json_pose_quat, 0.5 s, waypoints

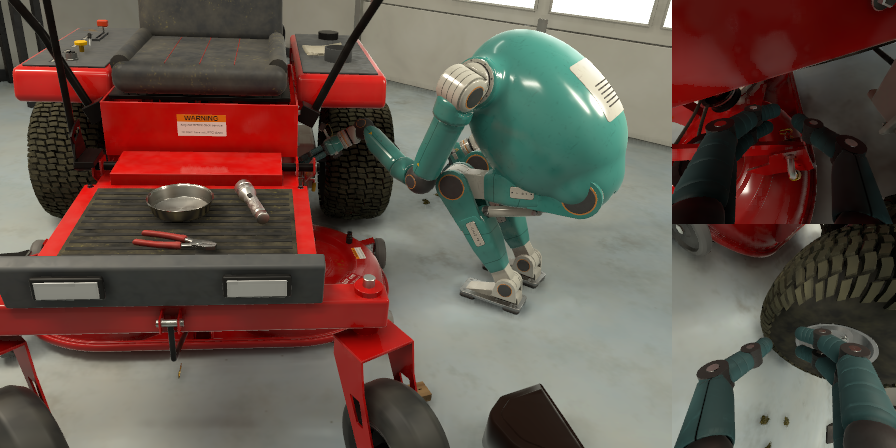R 400 -123 287, 74 36 -57, 64 -15 75, 25, tips 0 -22 145, 12 20 146, -12 20 146. L 689 238 340, 64 59 -50, 50 -81 -31, 16, tips 0 17 145, 12 -12 145, -12 -20 147. Base. Camera -445 1751 1086, 48 -74 -46, -82 -57 5
{"right": {"position": [0.400, -0.123, 0.287], "rotation": [0.160, 0.619, 0.632, 0.437], "gripper": 0.025, "thumb": [0.000, -0.022, 0.145], "index": [0.012, 0.020, 0.146], "middle": [-0.012, 0.020, 0.146]}, "left": {"position": [0.689, 0.238, 0.340], "rotation": [0.263, -0.850, -0.164, -0.425], "gripper": 0.016, "thumb": [0.000, 0.017, 0.145], "index": [0.012, -0.012, 0.145], "middle": [-0.012, -0.020, 0.147]}, "base": [0.000, 0.000, 0.000]}

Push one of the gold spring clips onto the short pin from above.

{"right": {"thumb": [0.000, -0.021, 0.145]}, "left": {"position": [0.690, 0.235, 0.355], "rotation": [0.210, -0.853, -0.215, -0.428], "gripper": 0.019, "thumb": [0.000, 0.018, 0.146], "index": [0.012, -0.017, 0.146], "middle": [-0.012, -0.018, 0.147]}}
